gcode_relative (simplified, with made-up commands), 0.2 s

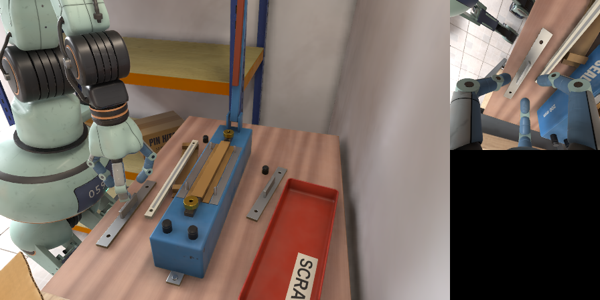R 236 -117 70, 0 0 -100, 100 5 0, 48, tips 0 -35 143, 27 16 140, -27 16 140. Base. Camera 570 -490 453, -28 79 -54, 94 33 1

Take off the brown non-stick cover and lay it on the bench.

G91 G1 X9.8 Y7.0 Z27.5 A0.0 B0.0 C0.0 S42.7
M100 (thumb) 0.0 6.4 -5.1
M100 (index) -3.6 -2.4 0.6
M100 (middle) 3.6 -2.5 0.5
